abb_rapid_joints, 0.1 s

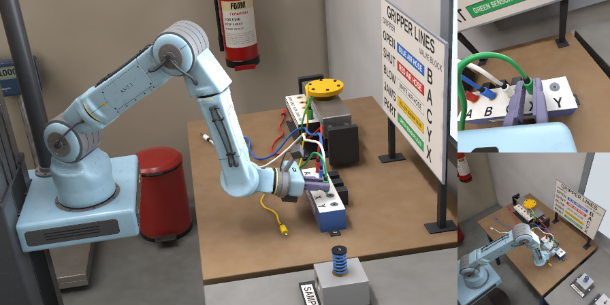R joints 30 51 2 118 -9 -76 -154, 635 -204 89, 97 1 -25, 0 -100 -1, 13. Torso joints 509. Camera 370 -1591 870, 4 90 -43, 99 -9 -11
MoveAbsJ [29.7,50.7,2.3,118.0,-8.9,-76.2,-153.5], vmax, fine, tool0;
g_MoveTo 13.3;
Set_torso [509.1];

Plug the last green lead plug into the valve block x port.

MoveAbsJ [28.8,51.7,2.2,116.8,-8.1,-75.8,-153.6], vmax, fine, tool0;
g_MoveTo 0.2;
